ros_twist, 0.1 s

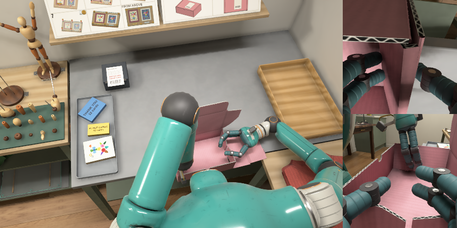R 343 -148 861, -26 96 -7, 96 27 10, 26, tips 0 -19 143, 12 26 146, -12 22 146. L 339 60 817, 34 2 -94, -5 100 1, 30, tips 0 21 145, 12 -28 146, -12 -24 147. Base. Camera -94 170 1944, 51 -11 -85, -20 -98 1

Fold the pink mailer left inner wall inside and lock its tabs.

right_twist: {linear: {x: 0.000, y: 0.000, z: 0.000}, angular: {x: 0.00, y: 0.00, z: 0.00}}
right_gripper: {position: 0.036}
right_thumb: {thumb_x: 0.000, thumb_y: 0.000, thumb_z: 0.000}
right_index: {index_x: 0.000, index_y: 0.000, index_z: 0.000}
right_middle: {middle_x: 0.000, middle_y: 0.000, middle_z: 0.000}
left_twist: {linear: {x: 0.000, y: 0.003, z: 0.003}, angular: {x: 0.00, y: 0.00, z: 0.00}}
left_gripper: {position: 0.021}
left_thumb: {thumb_x: 0.000, thumb_y: -0.014, thumb_z: -0.001}
left_index: {index_x: 0.000, index_y: 0.017, index_z: -0.005}
left_middle: {middle_x: 0.000, middle_y: 0.013, middle_z: -0.003}
cmd_vel: {linear: {x: 0.000, y: 0.000}, angular: {z: 0.00}}
